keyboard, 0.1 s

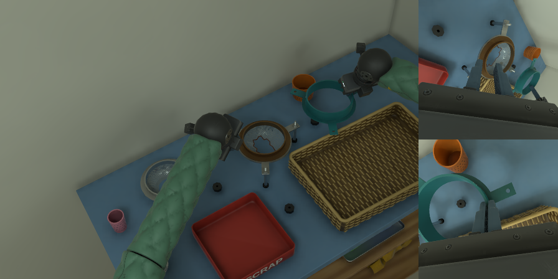R 323 1155 1110, -13 90 42, 96 0 29, 2. L -37 1102 896, 19 84 51, 50 -53 69, 22. Camera 1288, -7 77 64, 100 9 0

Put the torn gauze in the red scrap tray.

R> x2 L> d6 f10 w11 i1 e8 j7
